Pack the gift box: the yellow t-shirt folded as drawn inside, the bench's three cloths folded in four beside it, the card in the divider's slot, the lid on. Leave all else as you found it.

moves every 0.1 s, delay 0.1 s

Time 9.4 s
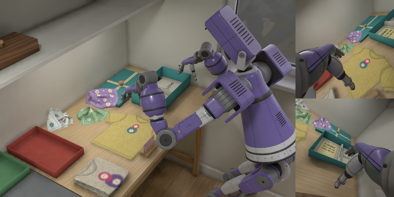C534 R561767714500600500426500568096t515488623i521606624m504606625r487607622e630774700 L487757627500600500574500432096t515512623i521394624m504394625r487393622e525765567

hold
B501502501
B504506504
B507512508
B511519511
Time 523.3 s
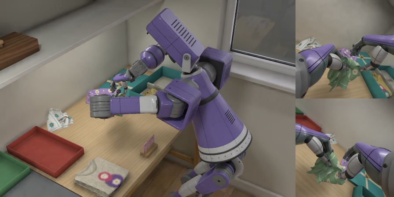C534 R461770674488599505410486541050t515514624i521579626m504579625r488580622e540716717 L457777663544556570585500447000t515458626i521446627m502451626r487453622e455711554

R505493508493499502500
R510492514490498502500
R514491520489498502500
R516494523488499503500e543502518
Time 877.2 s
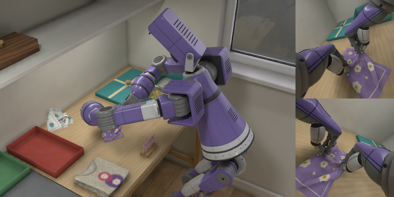C534 R459809659487599497445495584000t516538625i521550625m503548624r487547622e521740697 L440809651515599504497504400000t516465625i521451625m506451625r488453622e459734564

R500481500e499490503 L500481500e498489496
R500484500e499492503 L500484500e499491497
R500489500 L500490500e499494499
R500495500 L500495500
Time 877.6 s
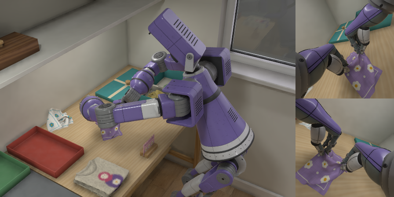C534 R459801659487599497445495584000t516538625i521550625m503548624r487547622e521736699 L440801651515599504497504400000t516465625i521451625m506451625r488453622e459729563

hold
hold
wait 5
R500493500 L500493500
R500485500500499500500 L500485500500499500500
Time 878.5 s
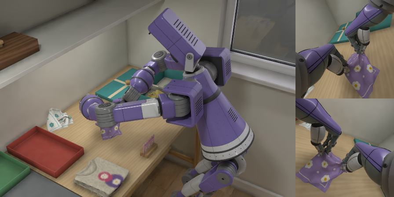C534 R459800659487599497445495584000t516538625i521550626m503548624r487547622e521735699 L440799651516599504496504400000t516465625i521451625m506451625r488453622e459728562

R501477501 L501477499
R502474501500498500500 L502474499500498500500
R502471501500496500500e503481508 L502471499500496500500
R503471503500493500500e506478512 L504470500500493500500
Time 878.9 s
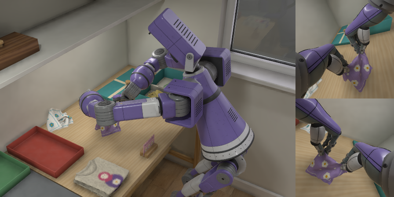C534 R459791659486599497444495583000t516538625i521550626m503548624r487547622e521731701 L440791651515599504498504400000t516465625i521451625m506451625r488453622e458724560

R504472506500489500500 L508472500500490500500e502473488
R507474510500487500500 L512474501500487500500e503470489
R509475513500486500500 L514475503500485500500e504468492
R510478514500485500500 L517478504500485499500e504467496
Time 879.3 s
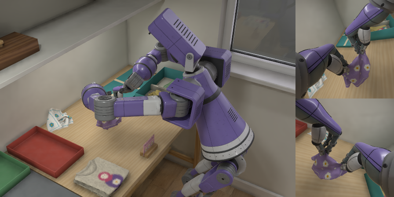C534 R461780661487599495433494574000t516538625i521550626m503548624r487547622e526722707 L443779651514599506512505401000t516465625i521451625m506451625r488453622e459713556

R510483515501484500500 L518483504500486500500e505470499
R509487516502485500500 L519487505500487500500e504478501
R510489517502485500500 L519489507501488501500e502488503
R510491517502485499500 L520491509501488501500
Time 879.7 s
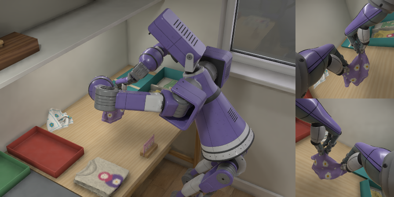C534 R465772668488599494418493558000t515538625i521550626m503548624r487547622e536717717 L451772653512599509532505405000t516465625i521451625m506451625r488453622e461701555

R510493518502486500500 L520493510500489501500
R510496517502488500500 L518495510500490501500
R508497514502491500500 L515497508501492501500
R506499510502494500500 L511498506501494501500
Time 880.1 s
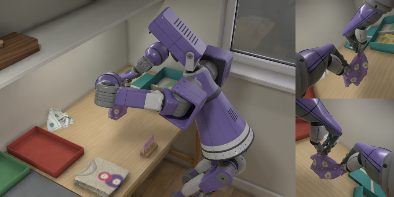C534 R469769674489599495409492540000t515539625i521550626m503548624r487547622e547714724 L459769657509599512546506411000t515465625i521451625m506450625r488453622e461699558

R503500505501497500500 L505500503
L502500501500499500500
R500500501
R500500501500500500500
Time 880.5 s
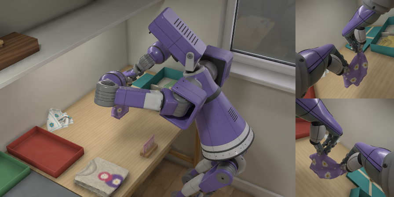C534 R471769677489599496406491534000t515539625i521550625m503548624r487547622e551714725 L461768658507599513551507414000t515465625i521451625m506450625r488453622e460700560

hold
hold
hold
hold
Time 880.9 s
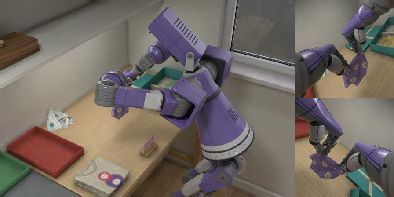C534 R471768677489599496406491534000t515539625i521550625m503548624r487547622e552714726 L462768659507599513551507414000t515465625i521451625m506450625r488453622e460700560

hold
hold
hold
R496495494500499500500 L497495493500499500500
R492490487500498500500 L493489485e505492484
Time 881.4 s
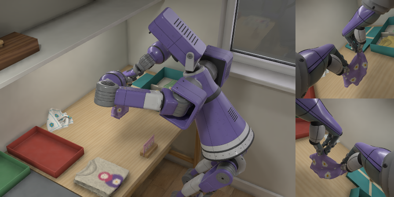C534 R471769677489599496406491534000t515539625i521550625m503548624r487547622e552714726 L462768658507599513551507414000t515465625i521451625m506450625r488453622e460700560

R488483478500497500500 L489483476500498500500e508490475
R486479471500497500500 L487480470500498500500e511489467
R484477468500497500500 L486477466500497500500
R484478466500496500500 L486477465
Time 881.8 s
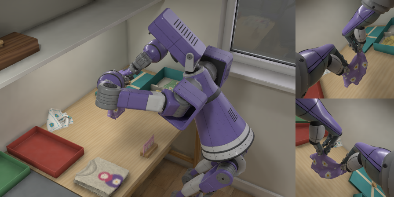C534 R465761667489599495405491531000t515539625i521550626m503548624r487547622e544711722 L457761648507599513554508416000t515465625i521451625m506450625r488453622e463696550

R485479466500496500500e474485479 L486480465499498499500e513508462
R485480466501497500500e474484477 L486480465499498499500e514511463
R485480465501497500500e475486476 L487481464500498500500
R487482466500497500500e478489477 L488482465500498500500
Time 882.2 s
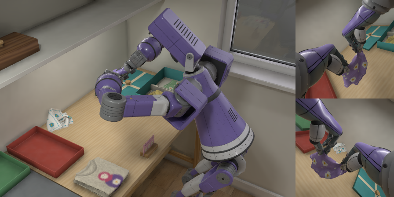C534 R459753653490599495404491526000t515539625i521550626m503548624r487547622e533705713 L451752634507599513556507418000t515465625i521451625m506450625r488453622e469698534

R490485472500497500500e483490480 L491486471e513513475
R493491481500498500500 L493490480499499500500e508512484
R496495491 L496496490
hold
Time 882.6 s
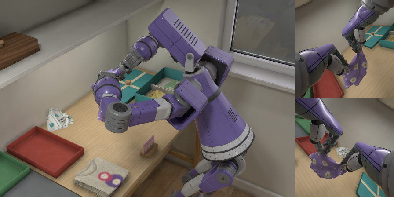C534 R455748642490599495403492523000t515539625i521550626m503548624r487547622e525701704 L448747623506599514558507419000t515465625i521451625m506450625r488453622e475702524

hold
hold
hold
hold
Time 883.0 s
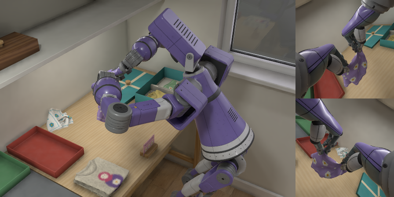C534 R455747642490599495403491523000t515539625i521550626m503548624r487547622e525701704 L448747623506599513558507419000t515465625i521451625m506450625r488453622e475703523

Lt504465484
Lt503474489i498513494m499503497r499495501
Lt500496497i500493500m499489500r499486501
Lt500517500i501477500m498476501r499477501
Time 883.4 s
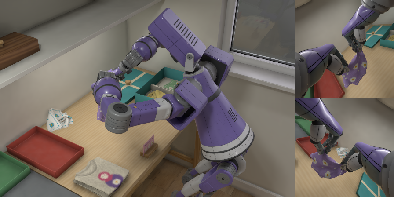C534 R455747642490599495403491523000t515539625i521550626m503548624r487547622e525701704 L448747623506599513558507419000t515465625i520450625m506450625r487452622e475703523

Lt500523501i504475500m499479501r500475500
Lt500521501i502479499m499486500r501485499
Lt500508500i501491500m500492500r501491499
Li500498500m500495500
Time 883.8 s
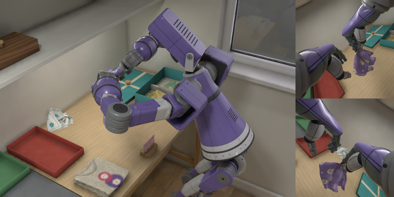C534 R455747643490599495403491523000t515539625i521550626m503548624r487547622e525701704 L448747623506599513558507419044t515484625i521423625m504427625r487425622e475703523

Lr500498500
hold
hold
hold
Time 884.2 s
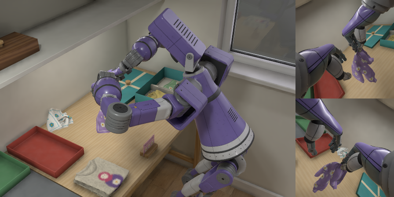C534 R455747643490599495403491523000t515539625i521550626m503548624r487547622e525701704 L448747623506599513558507419047t515484625i521423626m504423626r487422622e475703523

hold
hold
hold
hold
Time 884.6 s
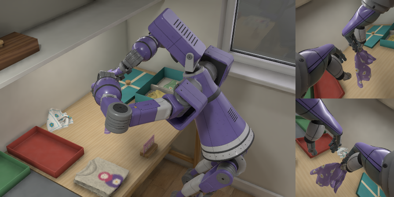C534 R455747643490599495403491523000t515539625i521550626m503548624r487547622e525701704 L448747623506599513558507419047t515484625i521423626m504423626r487422622e475703523

hold
hold
hold
hold
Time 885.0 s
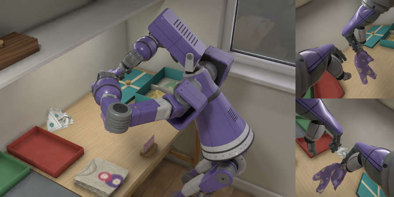C534 R455747643490599495403491523000t515539625i521550626m503548624r487547622e525701704 L448747623506599513558507419047t515484625i521423626m504423626r487422622e475703523

L500499499
L497496495
L492493489500499500500
L488493481500498501500
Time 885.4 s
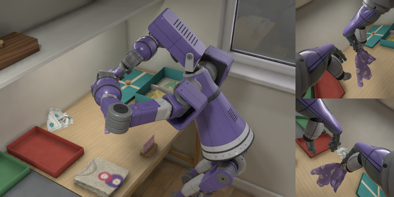C534 R455747643490599495403491523000t515539625i521550626m503548624r487547622e525701704 L447747622506599513558507419047t515484625i521423626m504423626r487422622e475703523

L486495475499498502500
L486501473497496503500
L487508473496494504500
L490516474496494504500
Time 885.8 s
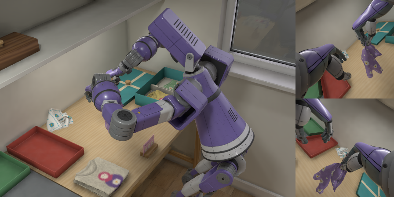C534 R455747642490599495403491523000t515539625i521550626m503548624r487547622e525701704 L441745611502599511562507422047t515484625i521423626m504423626r487422622e479706517

L491521474496494504500
L494521479496495504500
L497516486497497503500
L499509493
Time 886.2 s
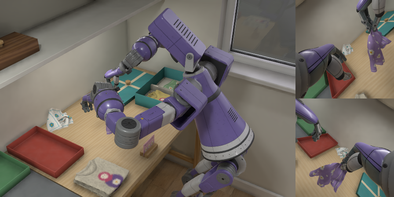C534 R455747642490599495403491523000t515539625i521550626m503548624r487547622e525701704 L438752602497600506567507426047t515484625i521423626m504423626r487422622e484712512

L499503498500499500500
hold
hold
hold
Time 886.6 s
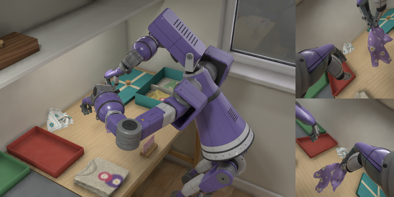C534 R455747643490599495403491523000t515539625i521550626m503548624r487547622e525701704 L437755600496600505568507427047t515484625i521423626m504423626r487422622e485713511

hold
hold
hold
hold
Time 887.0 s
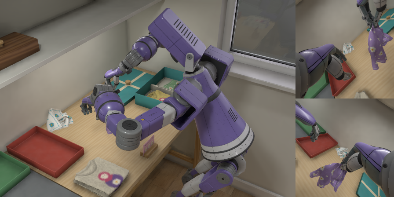C534 R455747643490599495403491523000t515539625i521550626m503548624r487547622e525701704 L437755600496600505568507427047t515484625i521423626m504423626r487422622e485713511

hold
hold
hold
hold
